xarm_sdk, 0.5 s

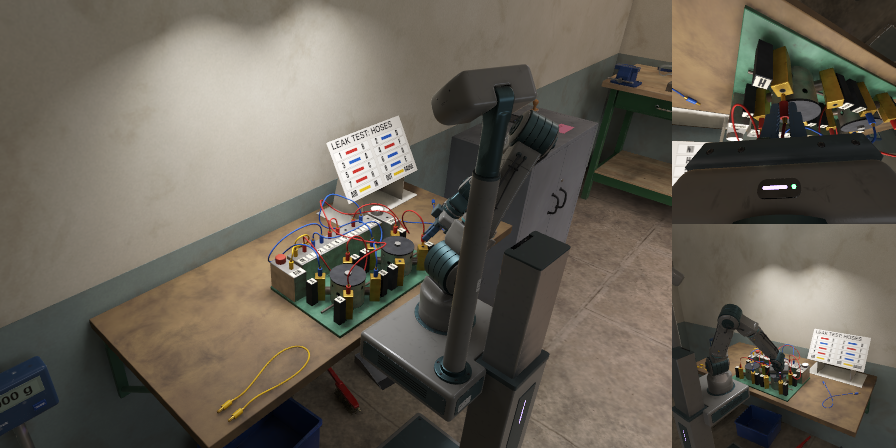R 326 -250 145, 46 28 -84, -53 85 0, 12. Base. Camera -557 998 1094, 62 -59 -52, -68 -73 1
arm.set_servo_cartesian([326.0, -250.2, 145.4, -179.7, 33.0, -148.0])
arm.set_gripper_position(97)
base.move(0.0, 0.0, 0.0)

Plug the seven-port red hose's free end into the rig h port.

arm.set_servo_cartesian([327.7, -249.7, 129.1, -179.1, 33.1, -147.7])
arm.set_gripper_position(4)
